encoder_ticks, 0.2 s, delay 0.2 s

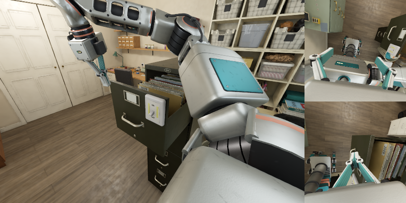R joints 133 35 -108 85 -128 141 -31, 554 -328 309, 9 -29 -95, 32 -90 31, 0. L joints 155 -5 -101 48 -102 165 170, 342 -25 515, 0 0 -100, 0 -100 0, 144. Torso joints 376. Camera 98 -70 470, 55 -69 -46, -78 -62 0
3561,2450,818,3013,596,3650,1692,0,3815,1985,897,2600,890,3922,3977,144,376

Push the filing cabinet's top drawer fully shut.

3530,2532,811,3076,576,3598,1716,0,3814,1985,897,2599,890,3922,3977,144,376
